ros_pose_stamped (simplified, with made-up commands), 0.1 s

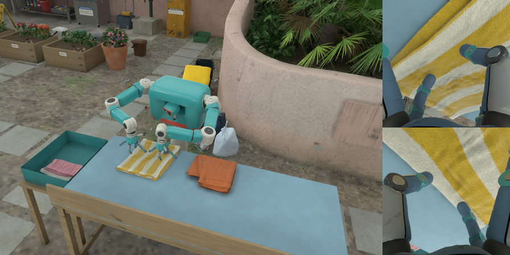R 522 -100 874, -8 0 -100, 99 10 -8, 48, tips 0 -31 123, 92 0 112, 0 31 123, -96 0 108. L 494 109 878, -10 -2 -99, 99 9 -10, 48, tips 0 31 123, 96 0 109, 0 -30 123, -93 0 111. Base. Camera 1841 847 2095, -78 -32 -54, -41 91 5
right_pose: {position: {x: 0.5215, y: -0.1003, z: 0.8738}, orientation: {x: -0.671, y: -0.740, z: 0.027, w: 0.029}}
right_gripper: {position: 0.0482}
right_thumb: {thumb_x: 0.0000, thumb_y: -0.0307, thumb_z: 0.1231}
right_index: {index_x: 0.0922, index_y: 0.0000, index_z: 0.1120}
right_middle: {middle_x: 0.0000, middle_y: 0.0309, middle_z: 0.1231}
right_ring: {ring_x: -0.0964, ring_y: 0.0000, ring_z: 0.1081}
left_pose: {position: {x: 0.4937, y: 0.1093, z: 0.8780}, orientation: {x: -0.673, y: -0.738, z: 0.041, w: 0.029}}
left_gripper: {position: 0.0479}
left_thumb: {thumb_x: 0.0000, thumb_y: 0.0310, thumb_z: 0.1232}
left_index: {index_x: 0.0960, index_y: 0.0000, index_z: 0.1088}
left_middle: {middle_x: 0.0000, middle_y: -0.0303, middle_z: 0.1233}
left_ring: {ring_x: -0.0933, ring_y: 0.0000, ring_z: 0.1111}
base: {forward: 0.0000, left: 0.0000, turn_left: 0.000}

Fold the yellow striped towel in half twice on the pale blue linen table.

right_pose: {position: {x: 0.5326, y: -0.0993, z: 0.8712}, orientation: {x: -0.672, y: -0.739, z: 0.031, w: 0.033}}
right_gripper: {position: 0.0483}
right_thumb: {thumb_x: 0.0000, thumb_y: -0.0308, thumb_z: 0.1230}
right_index: {index_x: 0.0958, index_y: 0.0000, index_z: 0.1085}
right_middle: {middle_x: 0.0000, middle_y: 0.0307, middle_z: 0.1230}
right_ring: {ring_x: -0.0965, ring_y: 0.0000, ring_z: 0.1080}
left_pose: {position: {x: 0.5091, y: 0.1108, z: 0.8726}, orientation: {x: -0.671, y: -0.740, z: 0.039, w: 0.025}}
left_gripper: {position: 0.0477}
left_thumb: {thumb_x: 0.0000, thumb_y: 0.0311, thumb_z: 0.1232}
left_index: {index_x: 0.0963, index_y: 0.0000, index_z: 0.1088}
left_middle: {middle_x: 0.0000, middle_y: -0.0304, middle_z: 0.1232}
left_ring: {ring_x: -0.0965, ring_y: 0.0000, ring_z: 0.1080}
base: {forward: -0.0002, left: 0.0000, turn_left: 0.000}
